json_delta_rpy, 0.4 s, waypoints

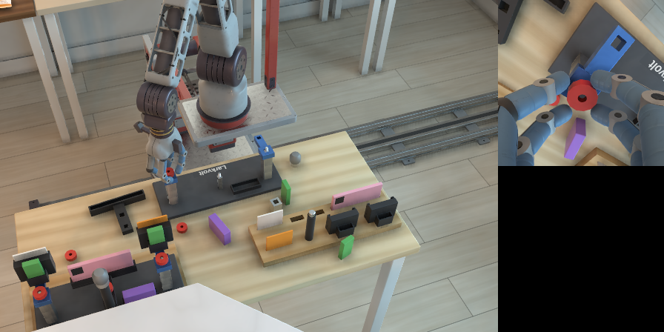R 629 -257 141, 0 0 -100, -61 79 0, 18, tips 18 -17 146, 18 17 147, -18 17 146, -18 -17 147. Base. Camera 1684 -419 1311, -63 23 -74, 35 94 0

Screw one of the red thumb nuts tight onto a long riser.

{"arm": {"position": {"x": -0.9, "y": -0.4, "z": -0.1}, "rotation": {"roll": 0.0, "pitch": 0.0, "yaw": -2.0}, "grip": 0.08, "thumb": {"thumb_x": 0.0, "thumb_y": 4.1, "thumb_z": 0.0}, "index": {"index_x": 0.0, "index_y": -5.0, "index_z": 0.0}, "middle": {"middle_x": 0.0, "middle_y": -4.1, "middle_z": 0.0}, "ring": {"ring_x": 0.0, "ring_y": 6.2, "ring_z": -0.6}}, "base": {"forward": 0.0, "left": -0.1, "turn_left": 0.0}}
